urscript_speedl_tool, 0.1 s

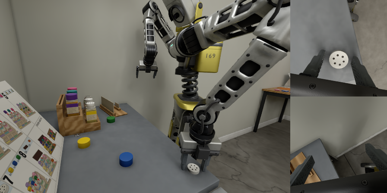R 8 91 938, -9 76 64, 99 0 15, 110. L 175 330 372, 0 99 13, 100 0 -5, 57. Base. Camera 344, 1 25 97, 100 -4 0

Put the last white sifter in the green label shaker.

speedl(in_tool([0.000, 0.000, 0.000, 0.00, 0.00, 0.00]), a=5) # right
rq_move(0) # right
speedl(in_tool([0.000, 0.000, 0.000, 0.00, 0.00, 0.00]), a=5) # left
rq_move(217) # left
set_base([0.000, 0.000, 0.00])
